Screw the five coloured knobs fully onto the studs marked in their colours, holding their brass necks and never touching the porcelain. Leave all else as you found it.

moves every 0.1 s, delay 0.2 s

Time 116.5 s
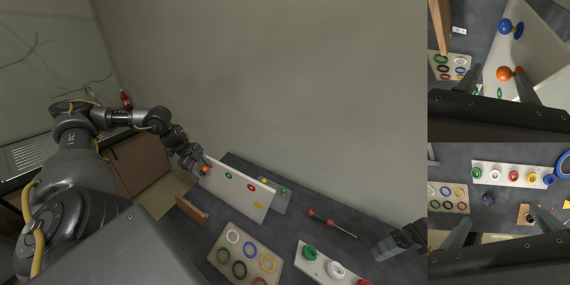C536 R601594271500600500595500468110e623497217 L490621360549587501544474586065e397550349 E540536

L502497497
L500498499
R499500501
L498499500
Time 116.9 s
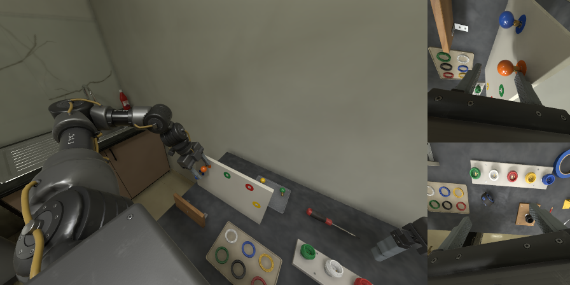C536 R600594271500600500595500468110e621497218 L489620360548588498547476585064e396549350 E540536

R499500501
hold
hold
R500501499 L498485498501502502500
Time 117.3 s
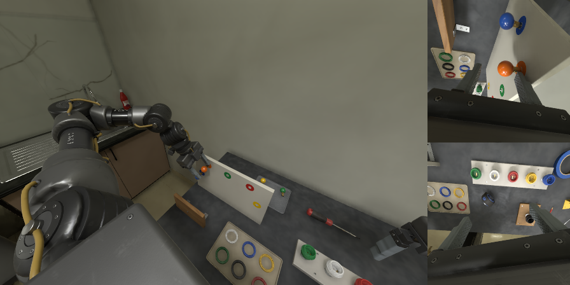C536 R600594271500600500595500468110e621497218 L489619360548587497548476584064e396549350 E540536

R500500498 L499470494502506504500
L517465483504515509500
R501500499 L538470472507523515500
L552473467508528518500e596435531
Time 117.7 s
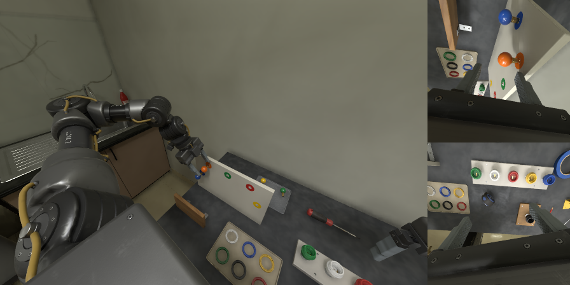C536 R601594271500600500595500468110e622497218 L489612358545589496554477581064e397547350 E540536

L554476467508528519500e604436518
L552476467508528518500e607442502
L548477467508527517500
L538481473507522514500
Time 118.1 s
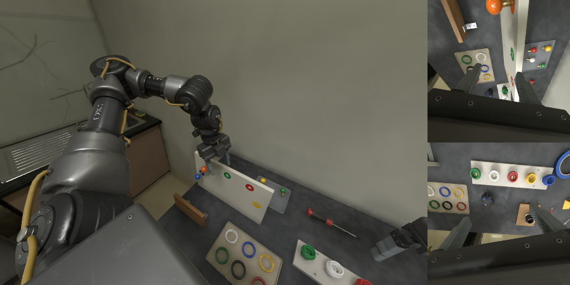C536 R600594271500600500595500468110e621497218 L509601345519598494585487552064e430524360 E540536

L527487482505515509500
L514494492502508504500
L505498498
hold
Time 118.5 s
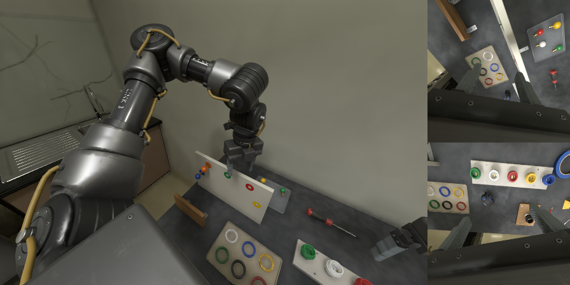C536 R600594271500600500595500468110e621497218 L523594336501600500596499527064e465508355 E540536

L498500500500500500500
hold
L501500499 B500500503
B499500512
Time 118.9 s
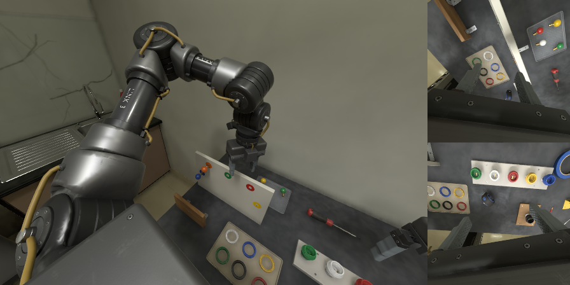C536 R601594271500600500595500468110e622497218 L524594335500600500597500524064e468507354 E540536

B498500526
L497500501 B497500539
R497499502 B496500551
L497500501 B495500561
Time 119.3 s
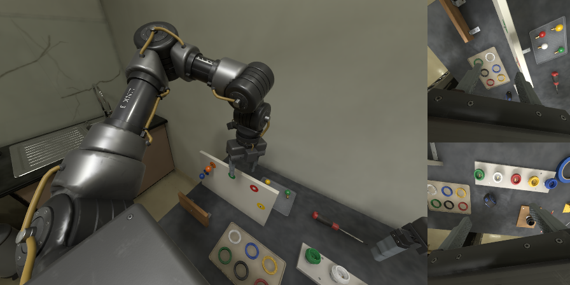C536 R600594271499600500595501468110e621497216 L524594335500600500597500524064e469507355 E540536

B495500568
R499500500 B495500573
B495500577
L499500500 B495499576
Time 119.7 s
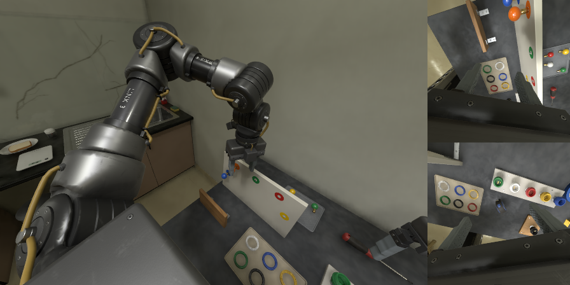C536 R600594271500600500595500468110e621497215 L524594335500600500597500524064e472507355 E540536

B495499573
B495500567
B496500559
B496500551
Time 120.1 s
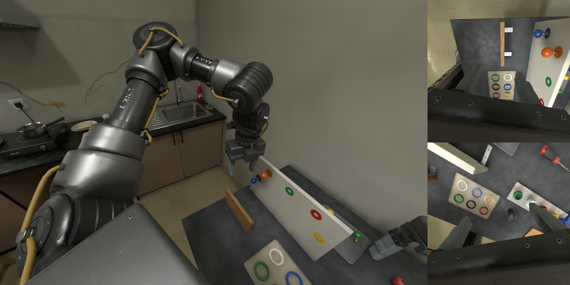C536 R600594271500600500595500468110e622497215 L524594335500600500597500524064e471507355 E540536

B497500539
R501500499 B499500526
R501500498 L502500499 B500500512
R502500498
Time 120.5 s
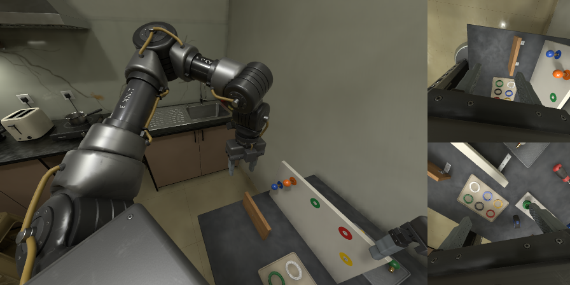C536 R600594271500600500595500468110e622497217 L524594335500600500597500524064e469507354 E540536

hold
R501500499 L501499499
hold
hold
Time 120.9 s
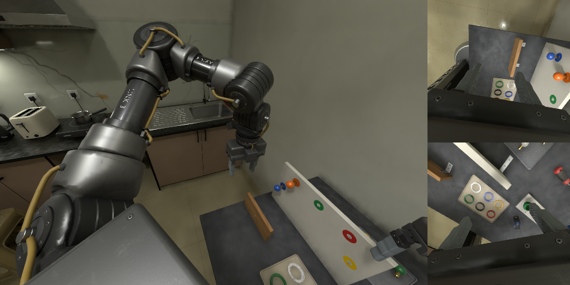C536 R600594271500600500595500468110e621497218 L524594335500600500597500524064e467507354 E540536

hold
hold
hold
hold
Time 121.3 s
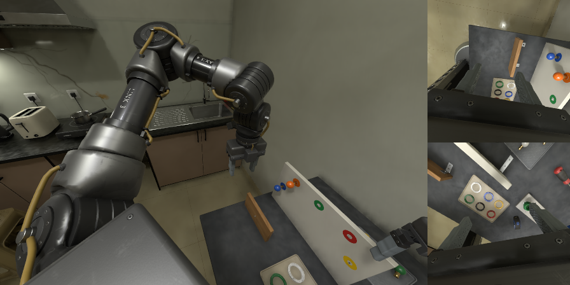C536 R601594271500600500595500468110e622497218 L524594335500600500597500524064e468507354 E540536

hold
hold
hold
hold
hold
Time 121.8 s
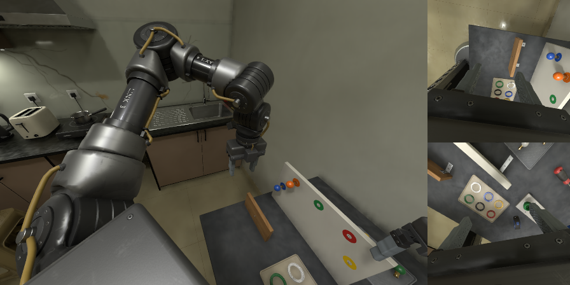C536 R601594271500600500595500468110e622497218 L524594335500600500597500524064e468507354 E540536

E487502
E462505
E428510
E396515
E371518
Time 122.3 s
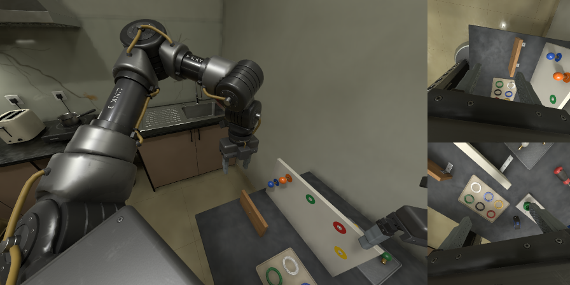C537 R597594279500600500597500476110e622497228 L515594337500600500595500532064e458507351 E535537

E360520
E363519
E380517
E408513
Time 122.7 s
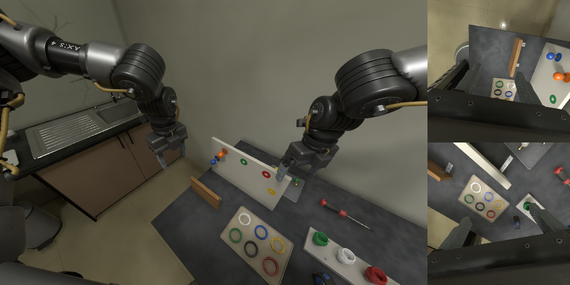C541 R557592322500600500596500529110e605495291 L458592330500600500565500576064e401505313 E504541

E444508
hold
hold
hold
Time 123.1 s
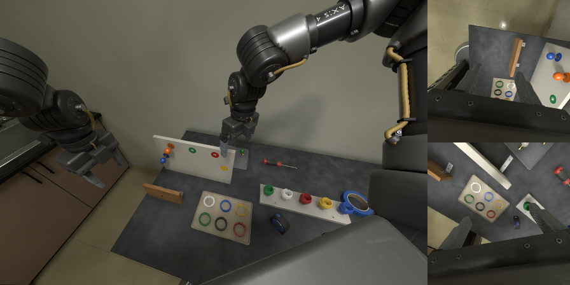C544 R518591338500600500578500562110e574494327 L423591308500600500532500595064e377504271 E483544

hold
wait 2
R492505515501506501460
R483511531502512503460
R476518546503517504460
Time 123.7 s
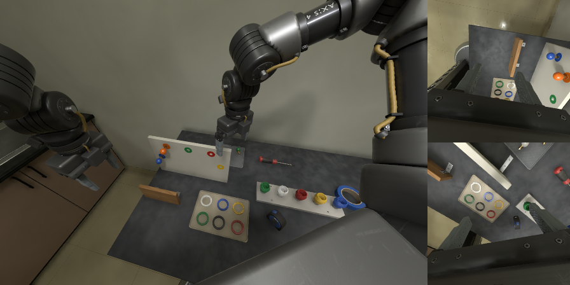C545 R516591338500600500577500564110e572494328 L421591307500600500530500595064e376504269 E481545

R474523555504520504500e478531523
R477528559505523503460e476535523
R481531559505524503460
R487534558506525502465
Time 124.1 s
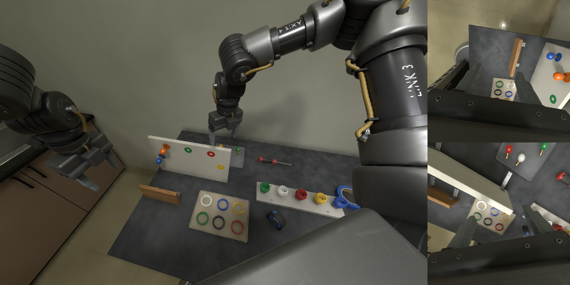C545 R508597355496600503589502545080e565502335 L421591307500600500530500595064e376504269 E481545

R492537557506525501500e477543518
R498541555507526500500e478546516
R504545552507526500500
R510548549507527499500e479550511
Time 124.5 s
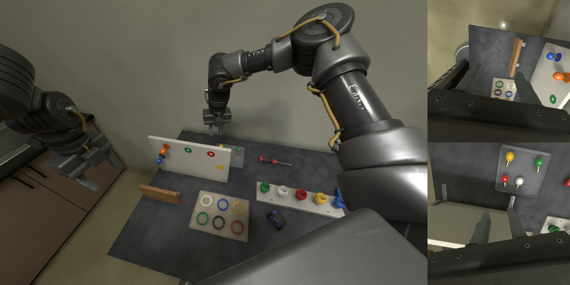C545 R502611379496599511599502512033e555518343 L421591307500600500530500595064e376504269 E481545

R515549543507526498500e478551508
R517555533506522497500e478551504
R515557522505516497500e482551502
R508549511503508498500e486542499
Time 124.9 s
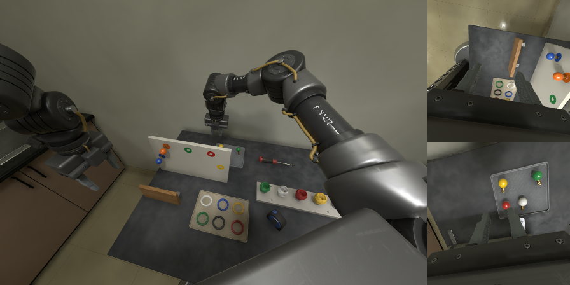C545 R505630398504598519597501475033e545538348 L421591307500600500530500595064e376504268 E481545

R503535504e491528499
R501519500
hold
hold
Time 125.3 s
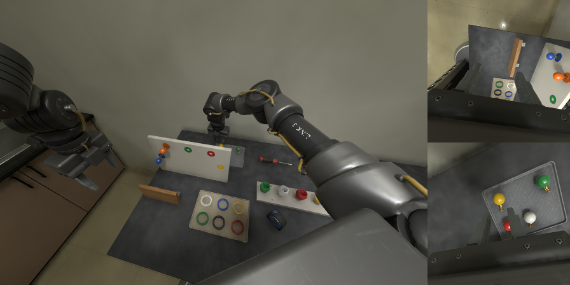C545 R509650404510597522592499461033e539555347 L421590307500600500530500595064e376504268 E481545

hold
hold
hold
R500500500
hold
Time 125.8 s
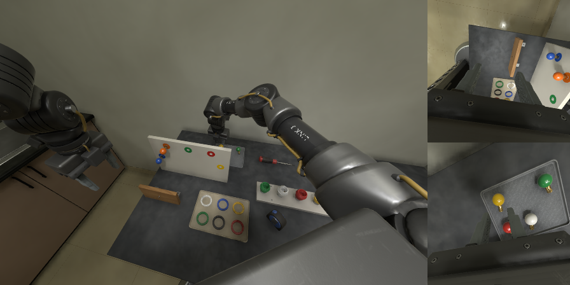C545 R509652404510597522592500462033e539556348 L421591307500600500530500595064e376504269 E481545

hold
hold
R500500500500500500496
hold
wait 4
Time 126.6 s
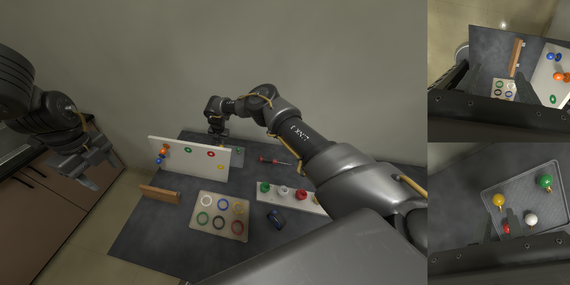C545 R509652404510597522592500462029e539556348 L421591307500600500530500595064e376504269 E481545

R500506500
R500513500
R501520499e497520499
R501524499
R501526499500501500500
R500524500
